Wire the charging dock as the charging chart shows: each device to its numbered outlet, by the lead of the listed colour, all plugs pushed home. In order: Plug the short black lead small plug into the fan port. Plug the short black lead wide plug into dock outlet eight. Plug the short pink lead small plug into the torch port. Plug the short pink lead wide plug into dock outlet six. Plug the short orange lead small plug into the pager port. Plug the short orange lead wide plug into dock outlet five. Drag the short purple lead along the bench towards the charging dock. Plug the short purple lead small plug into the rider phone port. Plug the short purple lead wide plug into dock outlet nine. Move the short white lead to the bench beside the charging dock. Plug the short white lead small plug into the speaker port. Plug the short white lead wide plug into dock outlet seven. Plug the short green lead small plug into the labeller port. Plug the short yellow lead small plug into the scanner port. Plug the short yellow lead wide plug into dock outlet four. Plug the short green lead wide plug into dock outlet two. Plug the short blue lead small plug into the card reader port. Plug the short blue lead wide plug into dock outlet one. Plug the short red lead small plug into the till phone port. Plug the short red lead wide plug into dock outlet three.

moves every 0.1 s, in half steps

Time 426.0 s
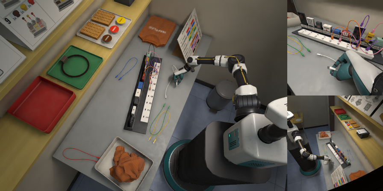C563 R575823443493588452401502517000t517536625i516555626m507544565r490542558l479541553e650731425

R510570447502516507500t500507498
R501552452
R495536459
R492516475
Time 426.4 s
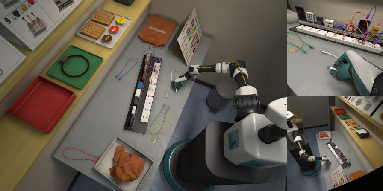C563 R575834434489588453402500522000t516536625i516555626m507544566r490542558l479541553e655740421

hold
R499496498
hold
hold
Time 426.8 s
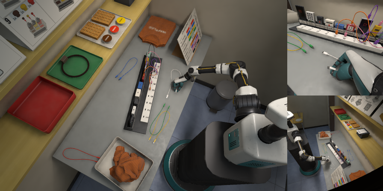C563 R575834434489588453402500522000t516536625i516555626m507544566r490542558l479541553e656741420

hold
hold
R500496500
hold
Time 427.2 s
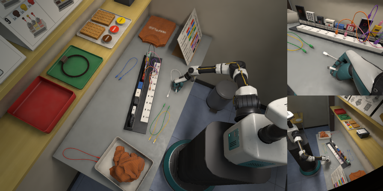C563 R575834434489588453402500522000t516536625i516555626m507544566r490542558l479541553e656741420

hold
hold
hold
hold
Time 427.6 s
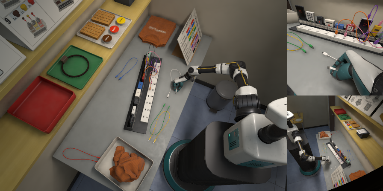C563 R575834434489588453402500522000t516536625i516555626m507544566r490542558l479541553e656741420

hold
hold
hold
hold
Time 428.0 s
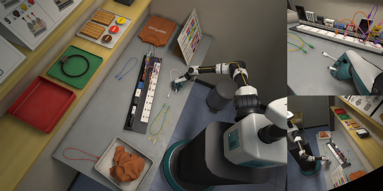C563 R575834434489588453402500522000t516536625i516555626m507544566r490542558l479541553e656741420

hold
hold
hold
hold
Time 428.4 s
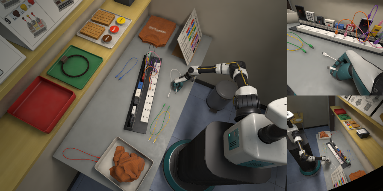C563 R575834434489588453402500522000t516536625i516555626m507544566r490542558l479541553e656741420

hold
hold
hold
hold
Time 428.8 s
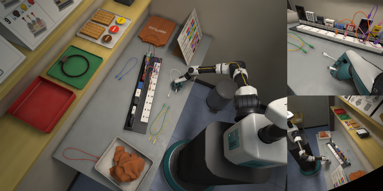C563 R575834434489588453402500522000t516536625i516555626m507544566r490542558l479541553e656741420

hold
hold
hold
hold
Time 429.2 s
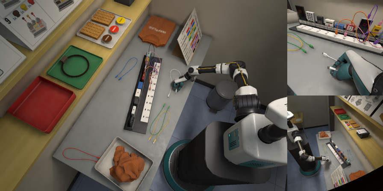C563 R575834434489588453402500522000t516536625i516555626m507544566r490542558l479541553e656741420

hold
hold
hold
hold
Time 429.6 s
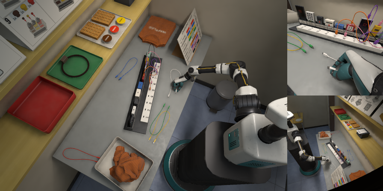C563 R575834434489588453402500522000t516536625i516555626m507544566r490542558l479541553e656741420

hold
hold
hold
hold
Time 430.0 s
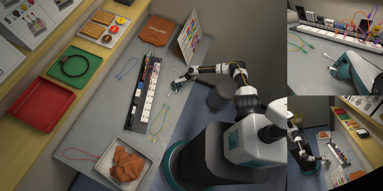C563 R575834434489588453402500522000t516536625i516555626m507544566r490542558l479541553e656741420

hold
hold
hold
hold
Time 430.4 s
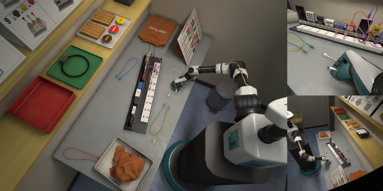C563 R575834434489588453402500522000t516536625i516555626m507544566r490542558l479541553e656741420

hold
hold
Rt500504499i500496499
Rt500501500i500499500
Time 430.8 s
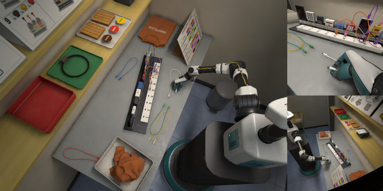C563 R575834434489588453402500522000t516536625i516555626m507544566r490542558l479541553e656741420

Rt500498500i500502500
Rt500496500i500504500
Rt500491500i499510499m500500502r500499502l500499501
Rt499489500i499512499l500499504
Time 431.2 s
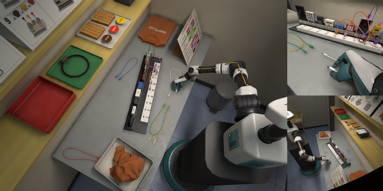C563 R575834434489588453402500522008t516530625i516561626m507544567r490541559l479541553e656741420

Rt499494499i499509499m500500502l500499504
Rm500500502r500500502
Rl500500502
Ri500499500m500500502r500500502l500500502
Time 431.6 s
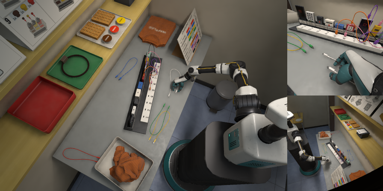C563 R575834434489588453402500522015t515526624i515568625m507544569r490541562l478540557e656741420

Ri500499500m500500502r500500502
hold
Rm499500502r500500502
Rm499500502r500500502l501499501
Rm500500502
Rm500500502r500499502
Rm500500502
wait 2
Rm500500501 E507505
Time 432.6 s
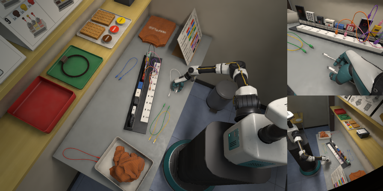C563 R575834434489588453402500522015t515526624i515568625m506544573r490540566l479539560e656741420

E529523
E560547
E587569
E597577
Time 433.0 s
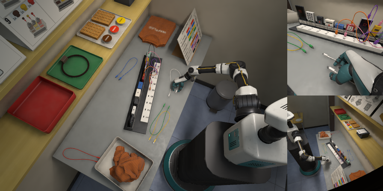C563 R575834434489588453402500522015t515526624i515568625m506544574r490540566l479539560e656741420

E586568
E556544
hold
hold
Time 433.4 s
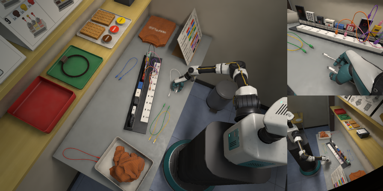C563 R575834434489588453402500522015t515526624i515568625m506544574r490540566l479539560e656741420

hold
hold
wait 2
R499464504493494493500
R498432511487488488500t500503499i500496499m500500499r500500499
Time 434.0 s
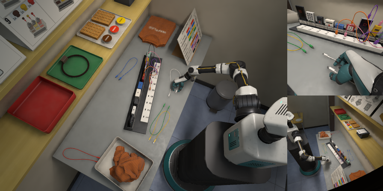C563 R575833434491587452402501521015t515526624i515568625m506544574r490540566l479539560e655739421

R485406516478492488500t500503500i500497500m500500501r499500500
R472412509472502495500m500500499
R463452501472516507500t500506499i501494499m500500498r500501498l500500498
R462500491478528515500t500499500i500499500m500501500r500501500l500501500
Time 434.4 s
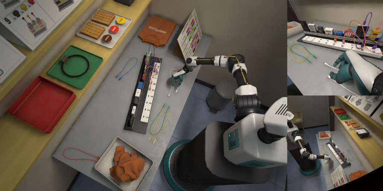C563 R571817437494579438402508520009t515530624i515564625m506543573r490540566l479539559e650732424

R467528485485532519500t500504499i500495499m500500499r500500499l500500499
R473530488491528516500t500499500i500501500m500500502r500500501l500500501
R483518492496518507500t500505500i500495499m500500499r500500499l500500499
Rt499497501i499504501m500500501r500500501l500500501
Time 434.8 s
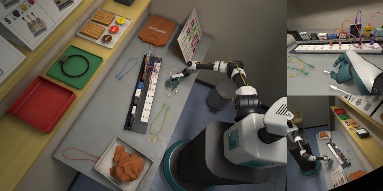C563 R565823435475572435407501537006t516532623i516561624m506544573r490540565l478539559e652742421

Rm500500501
hold
hold
hold
R494512478501500501500
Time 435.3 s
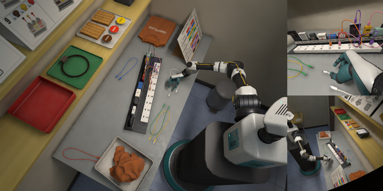C563 R564823435474572435408501538011t515529624i515565625m506544574r490540566l478539560e652742421

R485526458
R480538448501498501500
R480538454
R488540466
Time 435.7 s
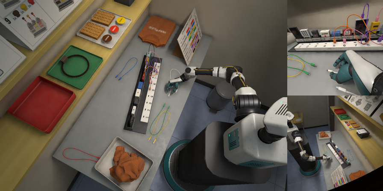C563 R561830426474572436407500537011t515529624i515565625m506544574r490540566l478539560e653750416

R494534480
R497520492
hold
hold
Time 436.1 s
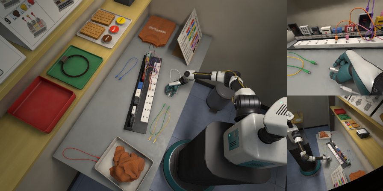C563 R560835424474572436407500537011t515528624i515564625m506544574r490540566l478539560e652756413

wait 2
R499498499t500505500i501495500
R497498500
Ri501495500
R499498499499502501500t499504500i500495500
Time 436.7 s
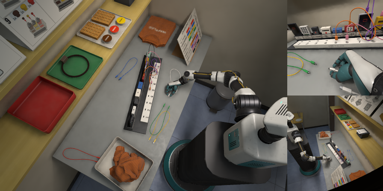C563 R560835424474572436407500537005t516533624i516560625m506544574r490540566l478539560e652756413

Rt499503500i500495500
R500498497500500500500t499503500i500495500
Rt499504500i501494500
Rt499504500i501495500
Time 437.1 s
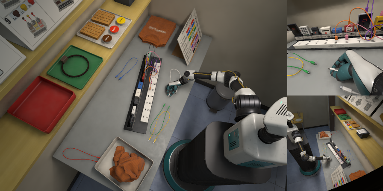C563 R560835424474572436407500537000t516535624i516555626m506544574r490540566l478539560e652756413

Rt499502499i501496498
Rt499507498i501493497m500500498r500500498l501500498
Rt500511496i502489495m500500497r500500497
Ri501491496m500500497l501500497
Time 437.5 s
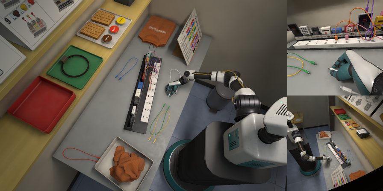C563 R560835424474572436407500537000t516536624i517553625m506544573r490540564l479539558e652756413

Rt500509497i501492497m500500497r500500497
Rt499504498i500496498m500500497r500500497l501500497
Ri501496499m500500497
R499486499503492497500m500500497r500501498l500501498
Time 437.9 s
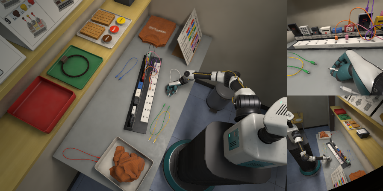C563 R560835424474572436407500537000t516536624i516554625m507544569r490540561l479539555e652756412

R496468499508476494500t500504499m500500497
R490444499514460491500
R484428496519450488500
R481414496522446485500
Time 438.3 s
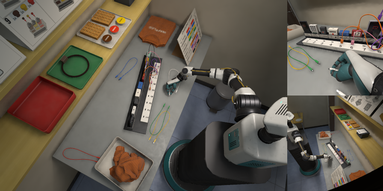C563 R559826425493578438401503515000t516536624i517554626m507544566r490541560l479540554e648752416

R480406495525444482500t501506499i501494498r500501499l500500499
R479398496531446482500t501507498i501493497m500501499r500501498l500501498
R472390495535448483500t501508498i501491497m500501498
R458394498541460486500t501509497i501491496r500501498l500501498
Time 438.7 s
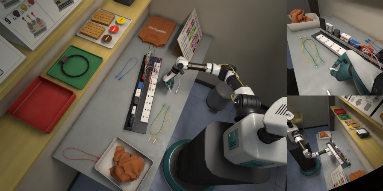C563 R556808425522588458403515480000t516536624i517554625m507545565r490542558l478541553e640747419

R435402502549472491500t501510497i501490496m500500498r499501498
R411424507552492500500
R391452510551512510500
R380480514547528517500m500500499r500501499
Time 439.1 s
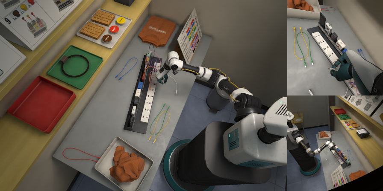C563 R540793429526596491405524480000t516536624i516554625m507545564r490543557l478541551e623757412

R379498515546538521500
R382510515545540523500
R389522513546538521500
R397532510549532518500
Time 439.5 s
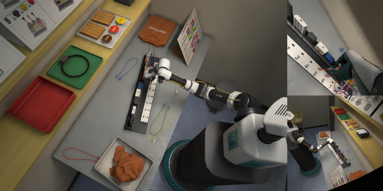C563 R517794434513598515401512511000t516536624i516554625m507545563r490543556l478541551e602769393

R412540506550522514500
R432540502547510508500
R450536500541502506500
R470526497528496502500
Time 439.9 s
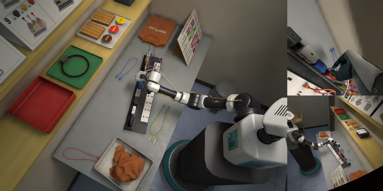C563 R502801436510590543403500523000t516536624i516554625m507545563r490543556l478541551e590771377

R486514495516496501500
Rt501509497i501492497
Rt502505499i501496499
R503500497t501504499i500497499m500500501r500499501l501500501
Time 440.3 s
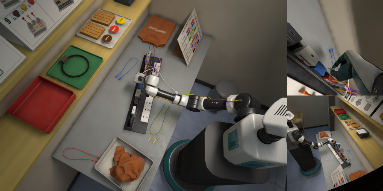C563 R500803436509587549402499521000t516536624i516554625m507545563r490543556l478541551e589772375

Rm500500502r500499502
Rm500499503l501499502
Ri501495499r500499502
hold
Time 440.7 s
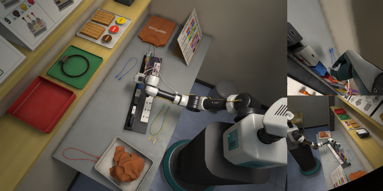C563 R500803436509587549402499521000t517536624i516555626m507544566r490542558l479541553e589772375

hold
hold
hold
R504494498
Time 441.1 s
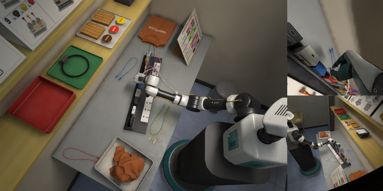C563 R500803436509587549402499521000t517536624i516555626m507544566r490542559l479540553e590772375

hold
hold
hold
hold
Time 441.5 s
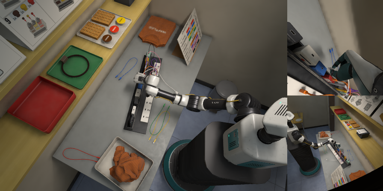C563 R500803436509587549402499521000t517536624i516555626m507544566r490542559l479540553e590772375

hold
hold
hold
hold
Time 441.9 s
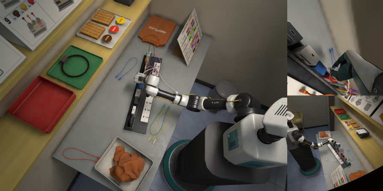C563 R500803436509587549402499521000t517536624i516555626m507544566r490542559l479540553e590772375

hold
hold
hold
hold
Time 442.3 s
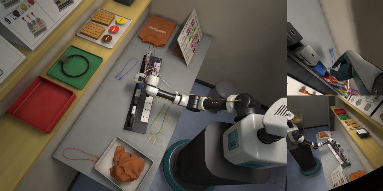C563 R500803436509587549402499521000t517536624i516555626m507544566r490542559l479540553e590772375

hold
hold
hold
hold
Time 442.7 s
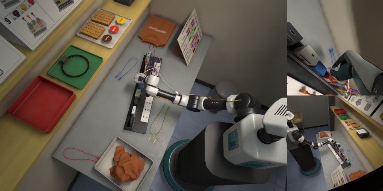C563 R500803436509587549402499521000t517536624i516555626m507544566r490542559l479540553e590772375

hold
hold
hold
hold
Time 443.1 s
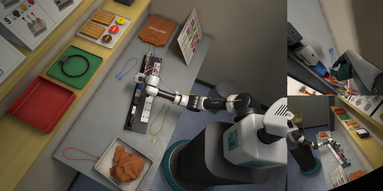C563 R500803436509587549402499521000t517536624i516555626m507544566r490542559l479540553e590772375

hold
hold
hold
hold
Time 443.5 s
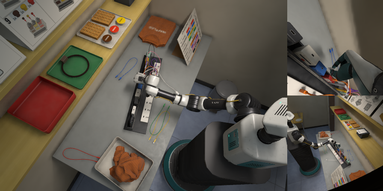C563 R500803436509587549402499521000t517536624i516555626m507544566r490542559l479540553e590772375

hold
hold
hold
hold
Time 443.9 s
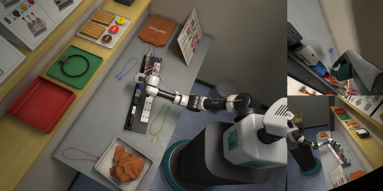C563 R500803436509587549402499521000t517536624i516555626m507544566r490542559l479540553e590772375

hold
hold
hold
R501512493510492498500
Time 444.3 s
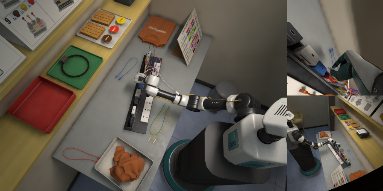C563 R500803436509587549402499521000t517536624i516555626m507544566r490542559l479540553e590772375

R503526491517486497500t500507497i501491496
R502536489518484495500t500510497i501489496m500501499r500501498l500501499
R503526491516486498500t500509497i501491496m500501498
R503514494r500501498l500501498
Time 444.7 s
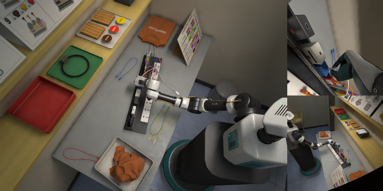C563 R500808435506581558401499512000t517536624i516554625m507545565r490542558l478541553e592775372

R503504497m500500498r500501498
hold
hold
hold
R501498499
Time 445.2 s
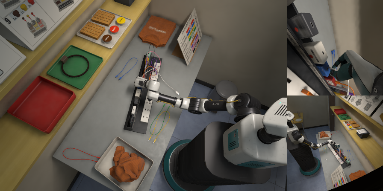C563 R500810435505580559401499511000t517536624i516554625m507545563r490543556l478542551e593776372

R501500499
R503502500
R501502499501500499500
R501500501504500498500
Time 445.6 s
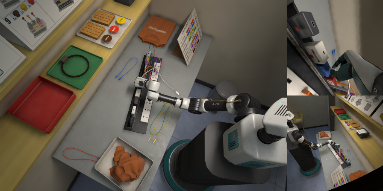C563 R500811436506580560401499511000t516536624i516554625m507545563r490543556l478542551e593776372

R501500501510500498500
R503502497518502495500
R501506493529504492500
R498508487534504490500t501510497i502490497
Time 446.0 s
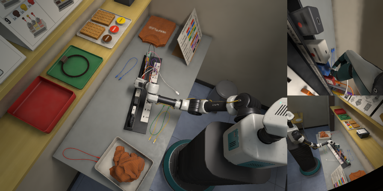C563 R500811436509573568401501512000t516536624i516554625m507545563r490543556l478542551e592776369

R500510486534502490500t501512496i502488496
R500508489521500495500t502515495i503485494
R503506494510500498500t503517494i503483493
Rt503519493i503481491
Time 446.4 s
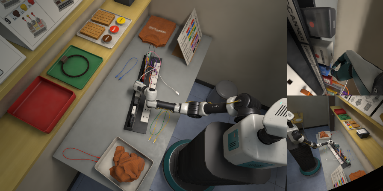C563 R499812435512560579401503513000t516537624i518554625m507545563r490543556l478542551e591776366

Rt504520492i503479490
hold
hold
hold
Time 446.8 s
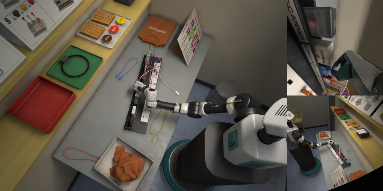C563 R500812435512560579401503513000t515538624i516553625m507545563r490543556l478542551e591776366

hold
R506502497506500508500
R510502495515502517500
R510508493523502516500
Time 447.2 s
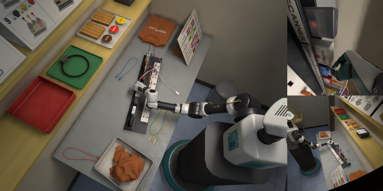C563 R500812435509557582401497513000t516538624i516553625m507545563r490543556l478542551e593778365

R505514491527504509500
R503516491523504505500
R504514496511504505500
R507508504487500507500
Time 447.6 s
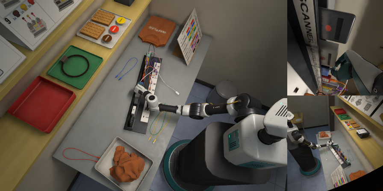C563 R500813433508545589402489515000t515538624i516554625m507545563r490543556l478542551e594779365

R509504511465498511500
R509500511464498510500
R507502507476500505500
R506508500503502500500t506520492
